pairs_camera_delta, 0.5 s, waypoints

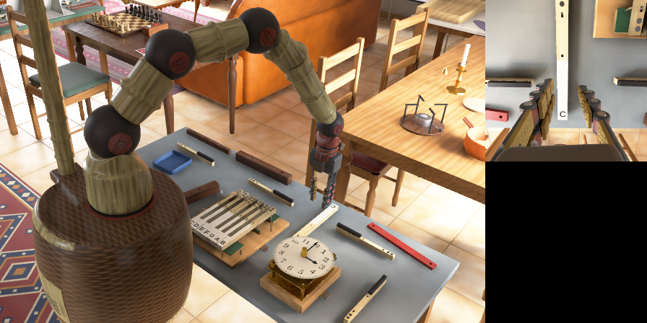R 255 119 1654, -2 84 55, -78 -36 52, 37. Base. Camera 1095, 2 -84 -54

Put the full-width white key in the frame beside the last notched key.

position x=+15 y=+11 z=+15 rotation rx=+0.2 ry=+2.1 rz=+0.9 | base forward=+0 left=+0 turn_left=+0.0
